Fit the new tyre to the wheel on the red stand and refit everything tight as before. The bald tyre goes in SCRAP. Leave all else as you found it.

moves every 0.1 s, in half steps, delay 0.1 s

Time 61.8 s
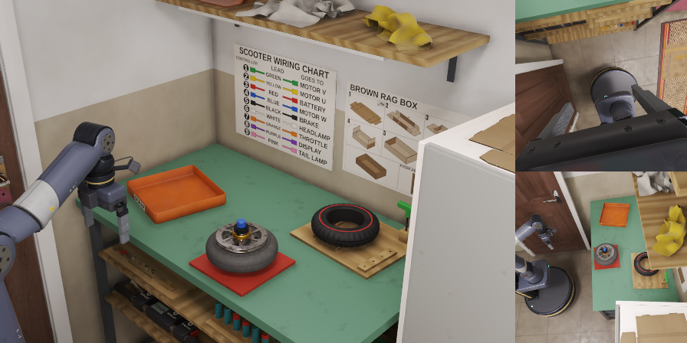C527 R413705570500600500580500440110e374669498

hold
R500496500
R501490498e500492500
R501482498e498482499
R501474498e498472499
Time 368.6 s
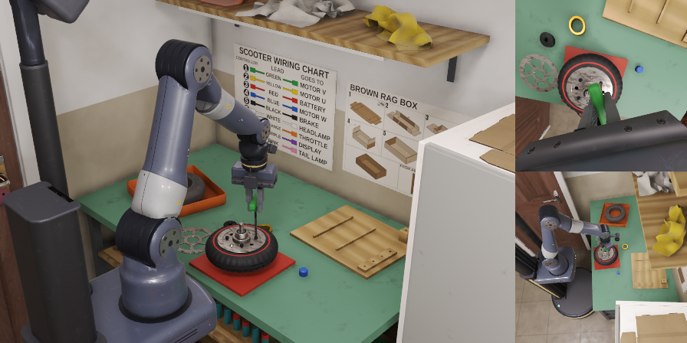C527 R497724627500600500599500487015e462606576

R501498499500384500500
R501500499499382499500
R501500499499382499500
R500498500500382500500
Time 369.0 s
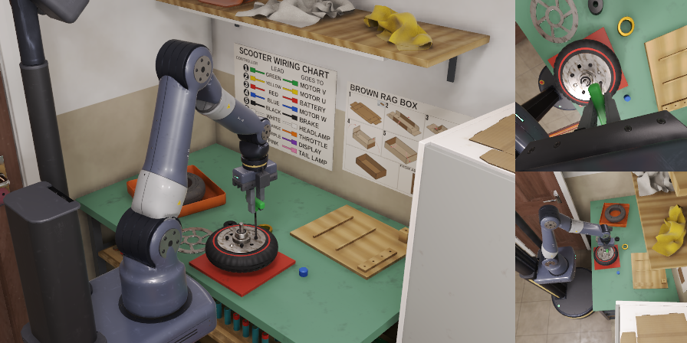C527 R497724628501600500573500568015e462606576

R501498499500382500500
R501500499499384499500
R500502500499392499500
R500506500500430500500
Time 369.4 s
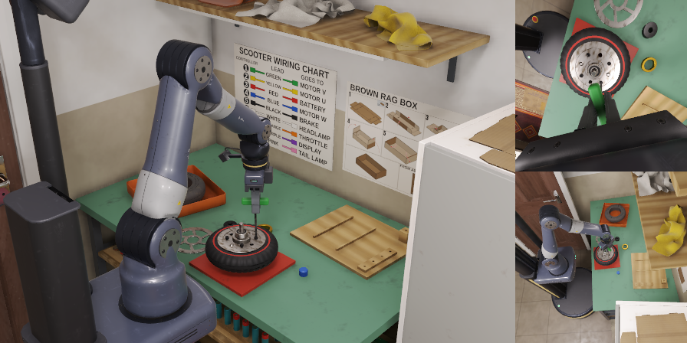C527 R497724628501600500495500600015e462607576

R499510499
R500508497500504500500
R500502497500522500500
R500502497500558500500
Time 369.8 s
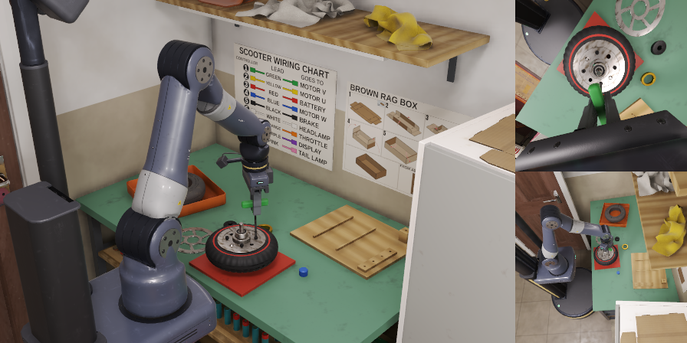C527 R497726628500600500479500598015e463607577

R500502497500594500500
R500502497500610500500
R500502497501614501500
R500502497501616501500
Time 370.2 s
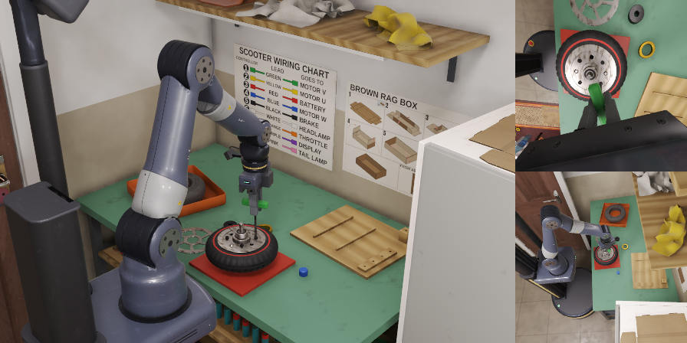C527 R497726628500600500545500589015e463607577

R499502499500616500500
R499502499500616500500
R499502499501614499500
R499502499503616500500
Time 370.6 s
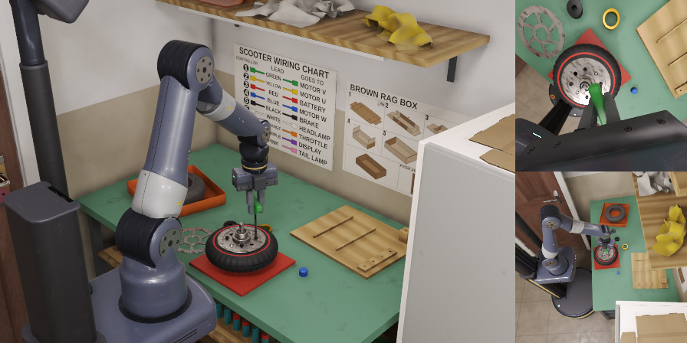C527 R497726627500600500597500523015e463607577

R499502499501614501500
R500502500501614501500
R500502500501616501500
R500502500500616500500
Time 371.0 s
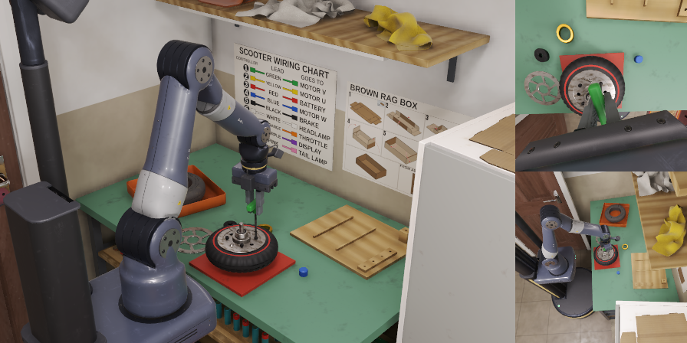C527 R496726627500600500582500442015e463607577

R500502500501614499500
R500502500501614499500
R500502500503616500500
R500500500501614501500
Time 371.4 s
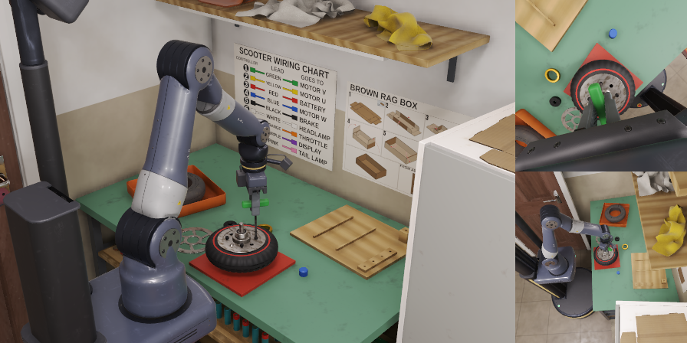C527 R496726628500600500509500400015e463607577

R501500501500614500500
R503502500500614500500
R501502499501612499500
R501502499501598499500
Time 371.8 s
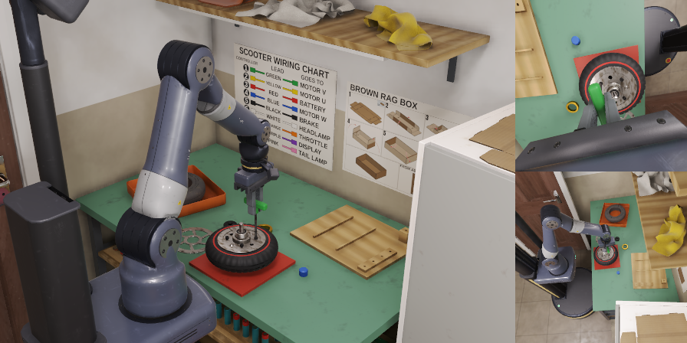C527 R496726628500600499431500428015e463607578

R500502500503584500500
R500502500503572500500
R500502500503562500500
R500502500500540500500
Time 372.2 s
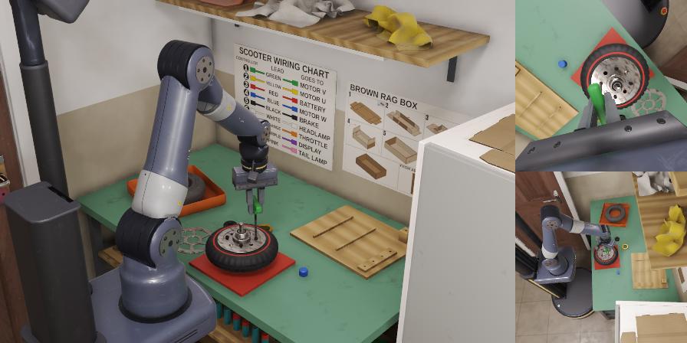C527 R497726628500600500402500479016e463607577

hold
hold
hold
R500500497503488500500
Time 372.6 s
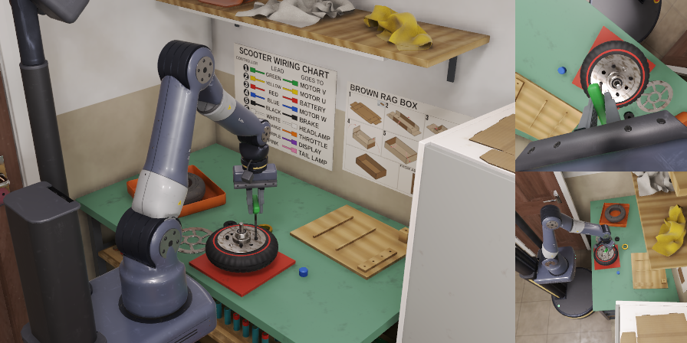C527 R497726628500600499401500490016e463607578

R500500497503476500500
R500500497500480500500
hold
hold
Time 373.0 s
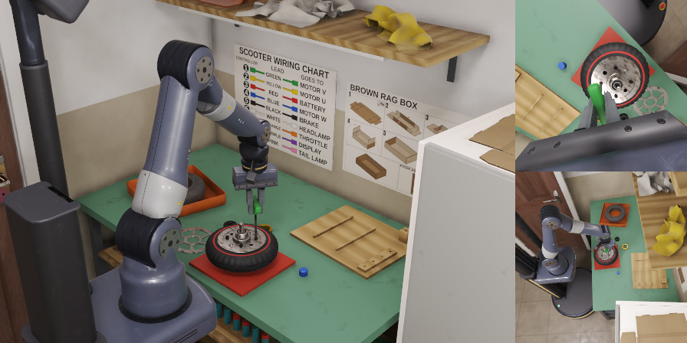C527 R497726628500600500402500478016e463607577

R500488497
R500474497500494500500
R500468497500468500500
R500470497500438500500
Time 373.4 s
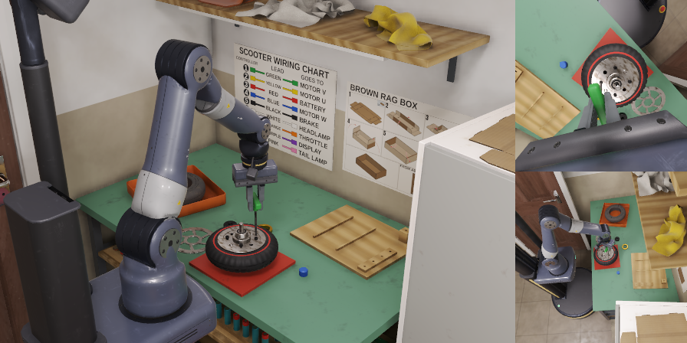C527 R497722628500600500404500473015e462606576

R499474499500412500500
R499476499500396500500
R497478500499388499500
R496478499499388499500
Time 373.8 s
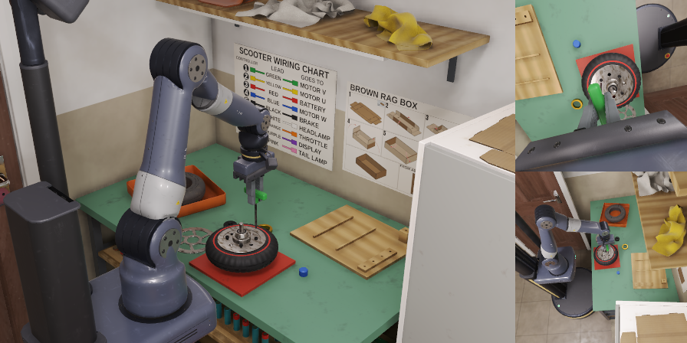C527 R496717628500600500442500419015e460605573

R493476499500386500500
R490478498499386501500
R487482498499386501500
R484484498500386500500
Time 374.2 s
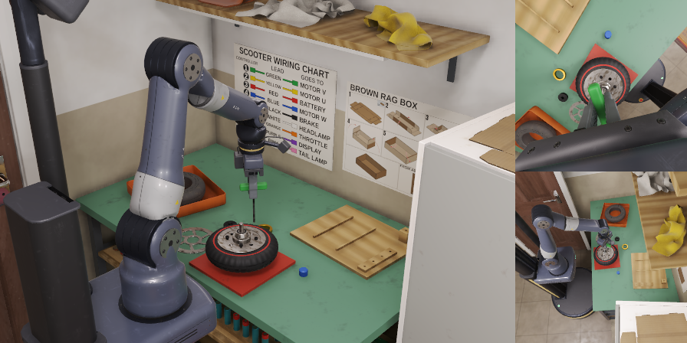C527 R495713628500600500523500403015e458603570

R480488497500386500500
R480492497499388499500
R479494498500388500500
R479496498500388500500
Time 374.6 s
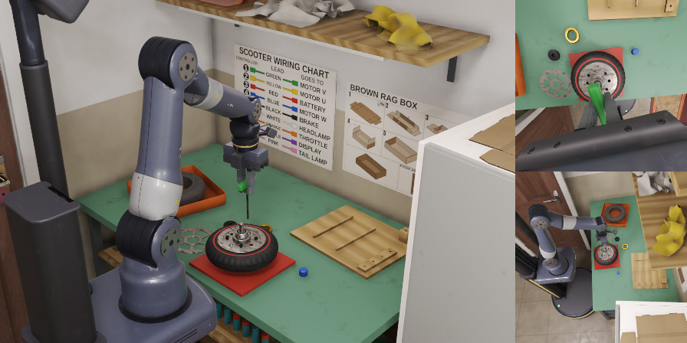C527 R491710628500600500588500453015e455602568

R477500497500388500500
R477502497500388500500
R479504498500388500500
R479504498500388500500
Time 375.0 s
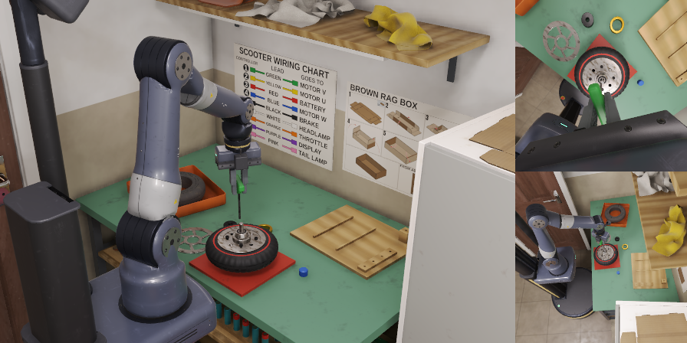C527 R486710628500600500594500535015e453602567

R479506498499386499500
R479508498499388499500
R480510500500386500500
R483510500500388500500
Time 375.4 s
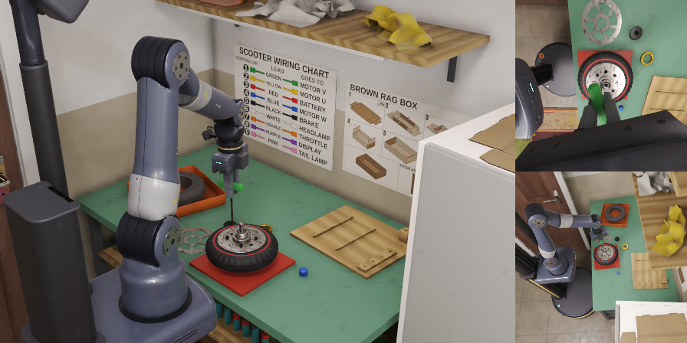C527 R481712628500600500535500594015e452602566

R486514497500388500500
R489518497500388500500
R493518499500390500500
R496518499500400500500
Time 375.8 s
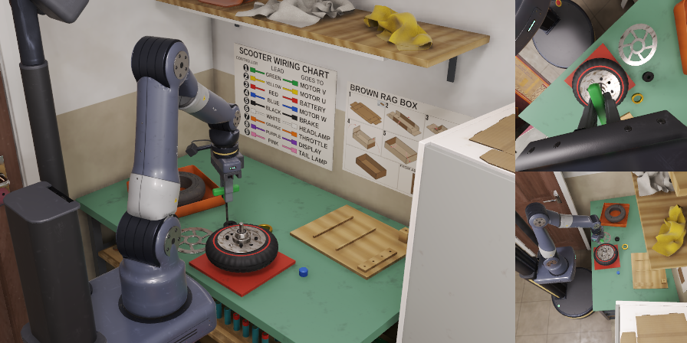C527 R478716628500600500453500588015e451602568

R499512499500438500500
R500504497500478500500
hold
hold
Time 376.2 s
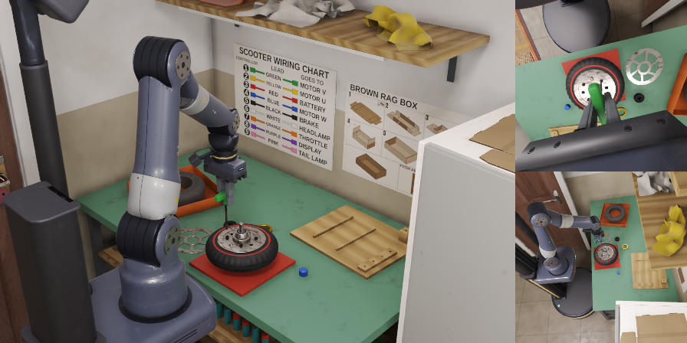C527 R478718627500600500423500564015e452602569

R500510500
R500522500
R500524500
R501522499
R501518499
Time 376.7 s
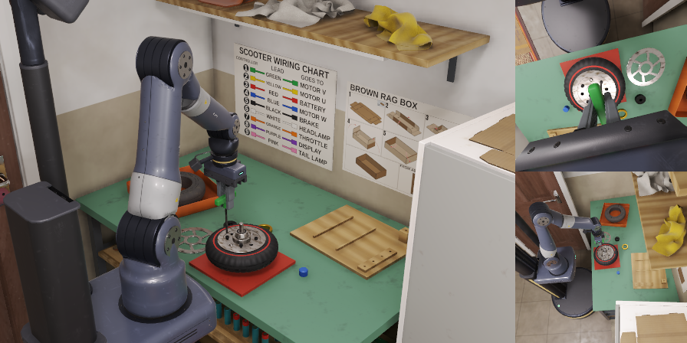C527 R478722628500600500424500565015e453604573

R501514499
R499508499
hold
R500502497
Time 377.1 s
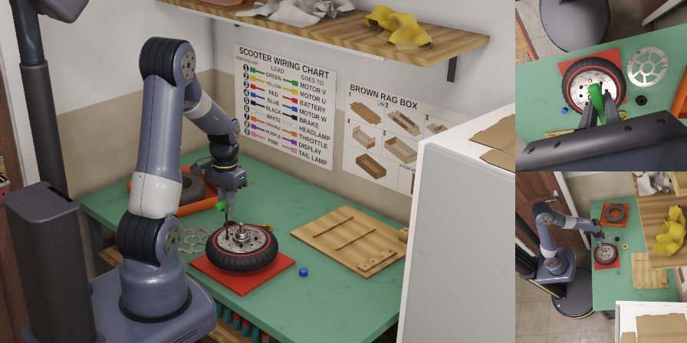C527 R478725628500600500424500565015e454604574

hold
R500502497500508500500
R500502497500550500500
R503502497501594501500
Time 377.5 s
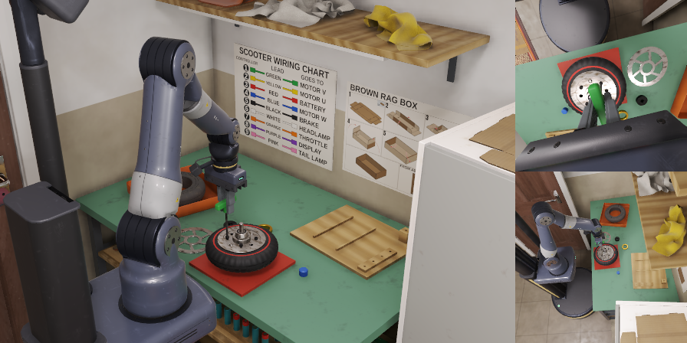C527 R478725628500600500425500566015e454604574

R503502497500614503500
R501502496500618500500
R500502497500618500500
R499502496500622500500
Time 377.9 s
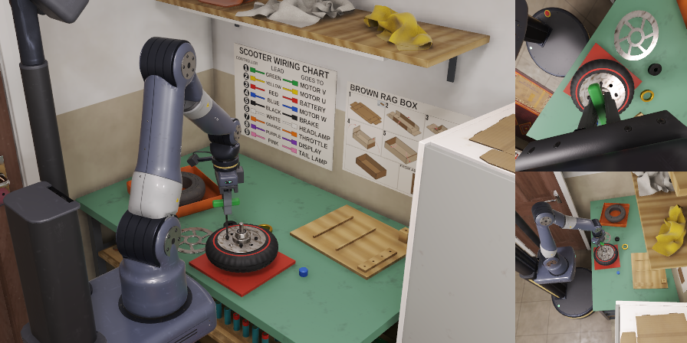C527 R478725627500600500504500600015e454604574

R499502496501620501500
R499502496501618501500
R499502499501618501500
R499502499499620501500
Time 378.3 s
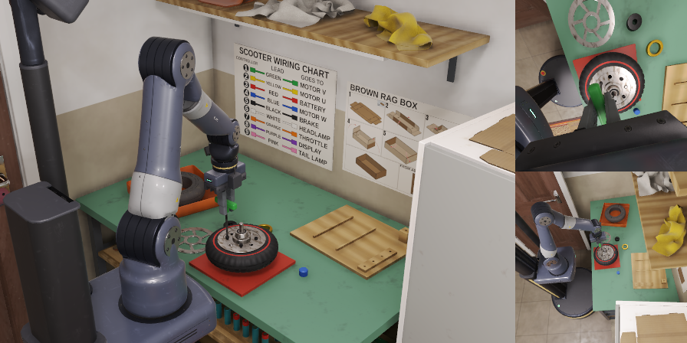C527 R478725627500600501573499568015e454604573

R499502499500622500500
R499502499501618501500
R499502499501618501500
R497502500500620500500
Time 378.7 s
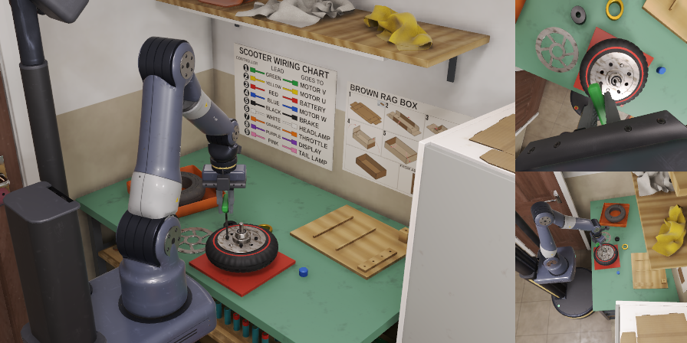C527 R477725627500600500599500486015e454604573

R499502501500620500500
R499502501501618501500
R500502500501620501500
R501502501501618501500
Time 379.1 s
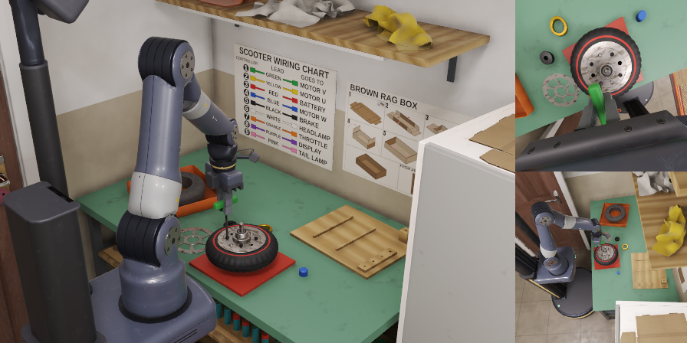C527 R477725627500600500551500414015e454604574

R501502501501620501500
R501502501500620500500
R501502501500620500500
R503502500501618499500
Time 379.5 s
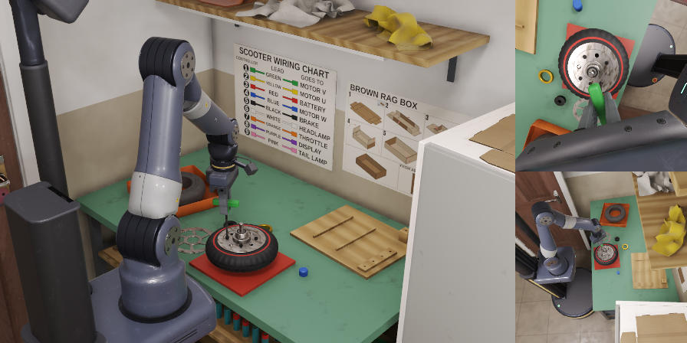C527 R477725628500600500466500406015e454604574

R503502500503622500500
R503502500503620500500
R504502499500620500500
R504502499500612500500
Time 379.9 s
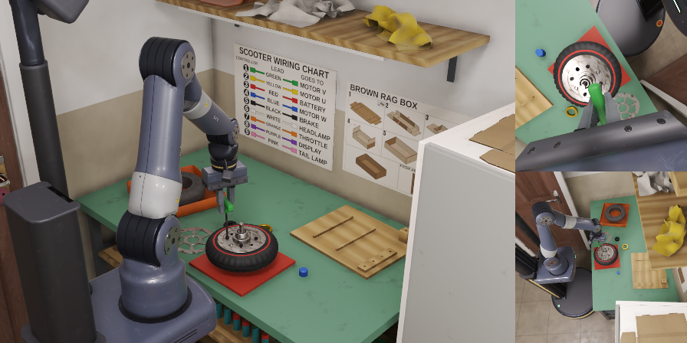C527 R477725628500600500406500467015e454604574

R503502497500570500500
R501500499501528499500
hold
hold
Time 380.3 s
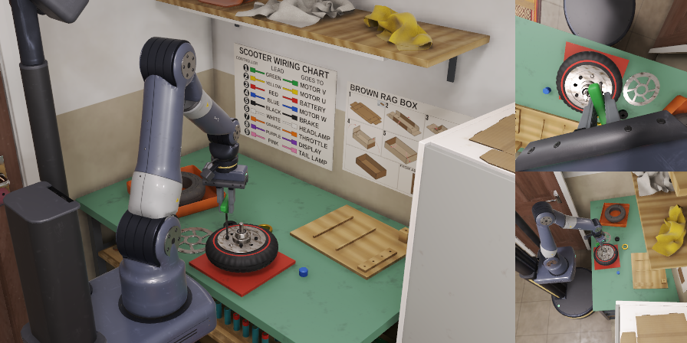C527 R477725628500600500402500520015e454604574

R501494499500494500500
R501488499500482500500
R499488499500442500500
R499496499500404500500
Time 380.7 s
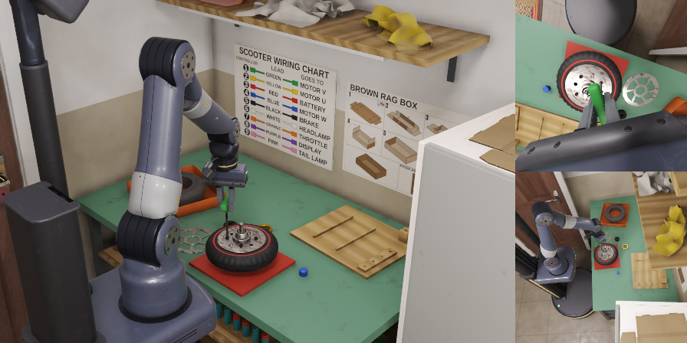C527 R478724628500600500401500514015e454604573

R499498499500388500500
R497498497500384500500
R497498497500382500500
R499500496500382500500
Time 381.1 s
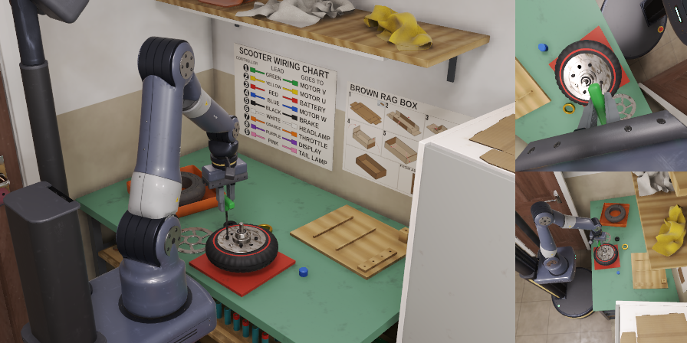C527 R477723628500600500420500440015e453604573

R499500496500382500500
R499500496500382500500
R501498496500384500500
R501498496500384500500
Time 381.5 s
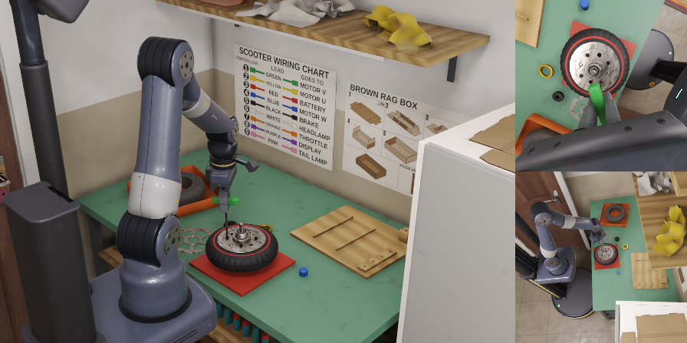C527 R476723628500600500496500400015e453604573

R501498496500384500500
R501500496500384497500
R503500497500382497500
R501498499500384500500
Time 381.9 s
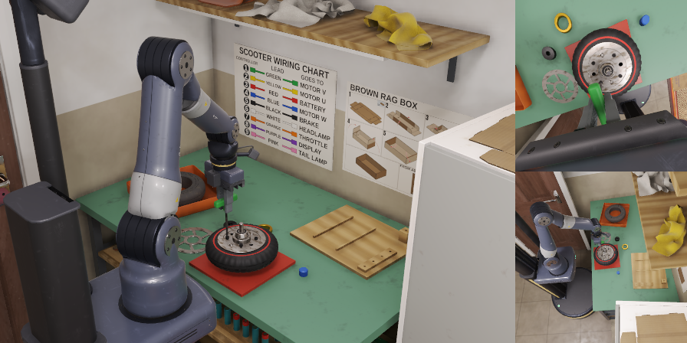C527 R477723627500600500574500433015e453603572

R503498497500382500500
R503500497500382500500
R503500500499382499500
R503498500499384499500
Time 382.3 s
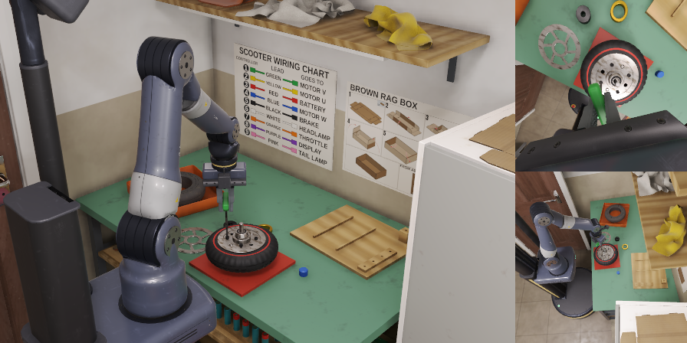C527 R477723627500600500599500515015e453603572

R503498500500384500500
R503498500500382500500
R503500500500382500500
R500500500500384500500
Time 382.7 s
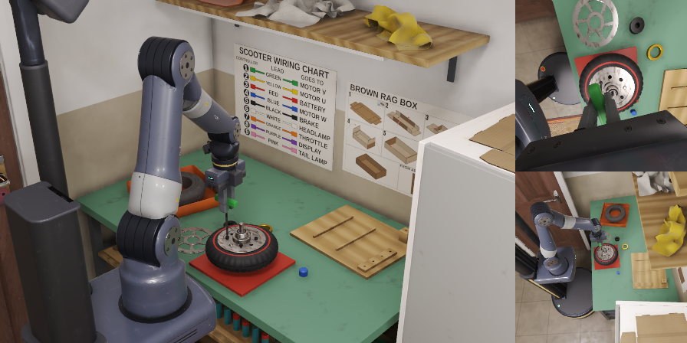C527 R478723627500600500551500586015e454604573

R500500500501382499500
R500502500501390499500
R500506500500432500500
R500510500500478500500
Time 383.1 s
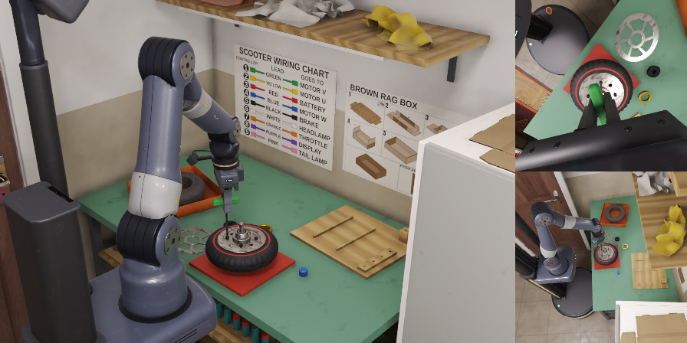C527 R478724628500600500468500595015e454604573

R501508499500504500500
R500502497500520500500
R500502497500560500500
R501502496500598500500
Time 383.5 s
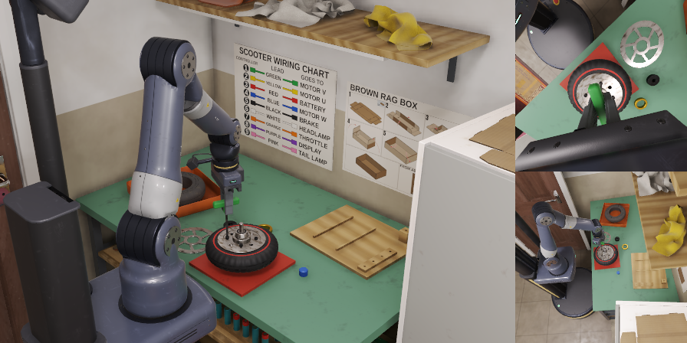C527 R478725628500600500465500594015e454604574

R500502494500614500500
R499502496500618500500
R499502496500618500500
R499502496501620501500
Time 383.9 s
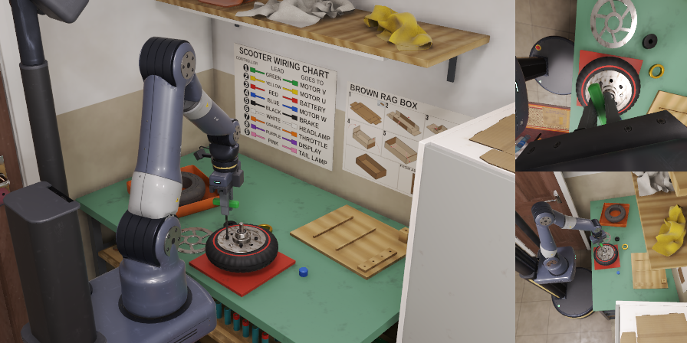C527 R478725627500600500541500591015e454604574

R499502496501620501500
R499502499501618501500
R499502499499620501500
R497502500501620501500
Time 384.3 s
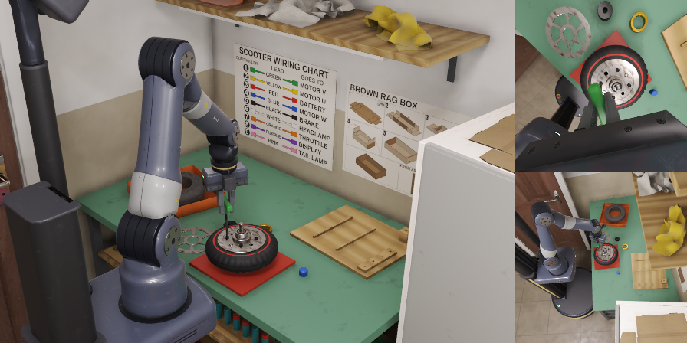C527 R477725627500600500596500526015e454604573

R497502500501616501500
R499502501501618501500
R499502501501618501500
R499502501501618501500
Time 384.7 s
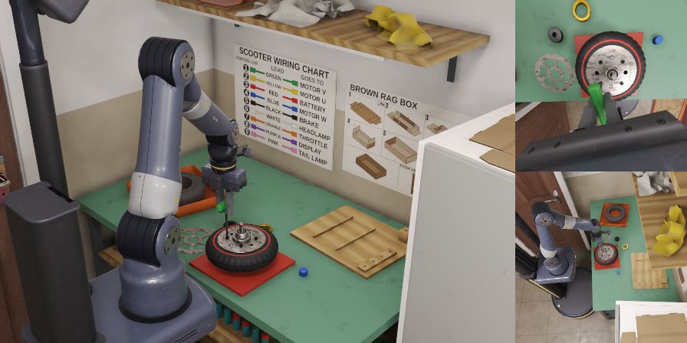C527 R477725627500600500581500442015e454604574

R500502500501616501500
R501502501501618501500
R501502501501620501500
R501502501501620501500
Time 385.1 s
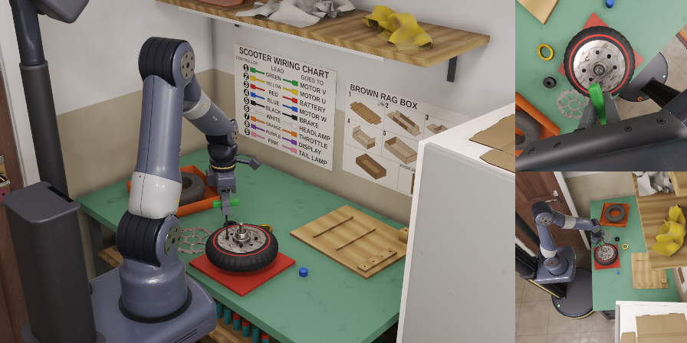C527 R477725627500600500508500400015e454604574

R501502501501616501500
R503502500500616500500
R503502500500618500500
R503502500501618499500
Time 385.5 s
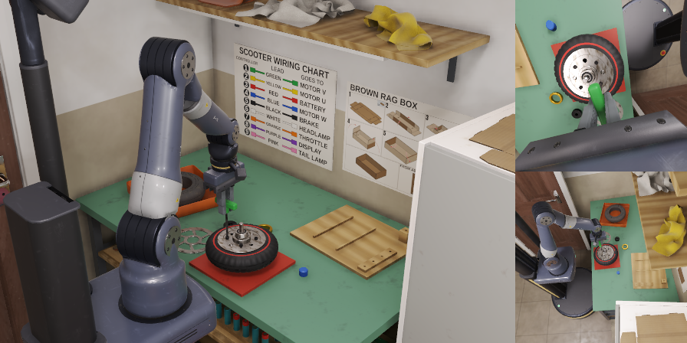C527 R477725628500600500428500431015e454604574

R504502499503618500500
R504502499501610501500
R501500499500570500500
hold
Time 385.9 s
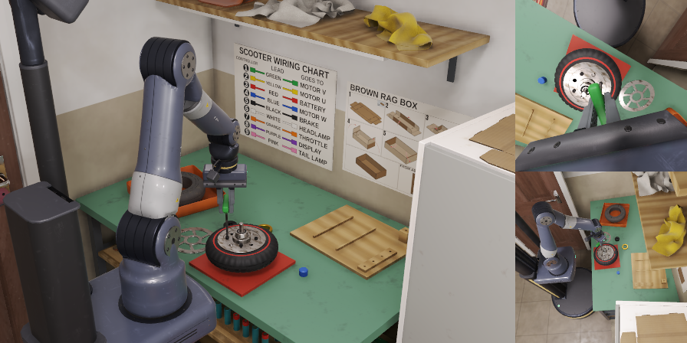C527 R477725628500600500400499510015e454604574

R501500499501504499500
hold
hold
R501494499500494500500
